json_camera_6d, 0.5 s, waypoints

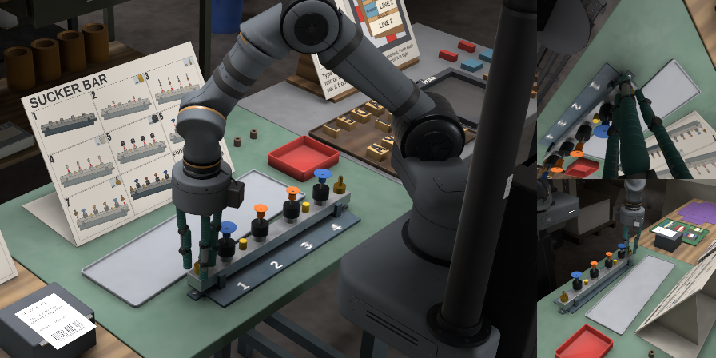R -120 152 1595, -5 85 53, -72 34 -61, 34. Camera 1046, 5 -85 -53
{"arm": {"position": [-0.120, 0.152, 1.595], "rotation": [0.694, 0.409, -0.592, -0.718, 0.339, -0.608], "gripper": 0.034}}

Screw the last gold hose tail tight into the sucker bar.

{"arm": {"position": [-0.120, 0.152, 1.595], "rotation": [0.945, 0.210, -0.252, -0.325, 0.488, -0.810], "gripper": 0.034}}
